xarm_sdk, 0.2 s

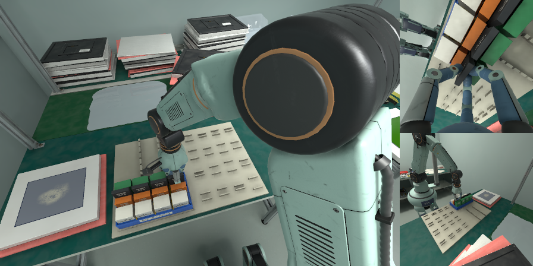R 363 192 868, -10 3 -99, 100 2 -9, 11, tips 0 -17 148, 8 8 145, -9 8 145. Base. Camera 52 190 1437, 63 -17 -75, -26 -96 0
arm.set_servo_cartesian([362.8, 192.3, 868.2, -174.6, -1.9, 90.9])
arm.set_gripper_position(65)
arm.move_thumb(0.0, -16.7, 147.6)
arm.move_index(8.4, 8.1, 145.1)
arm.move_middle(-8.9, 8.0, 144.7)
base.move(0.0, 0.0, 0.0)

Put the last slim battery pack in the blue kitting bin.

arm.set_servo_cartesian([362.8, 192.3, 868.6, -174.6, -1.9, 90.9])
arm.set_gripper_position(122)
arm.move_thumb(0.0, -22.2, 147.1)
arm.move_index(14.9, 11.1, 145.1)
arm.move_middle(-15.0, 11.0, 145.2)
base.move(0.0, -0.1, 0.0)
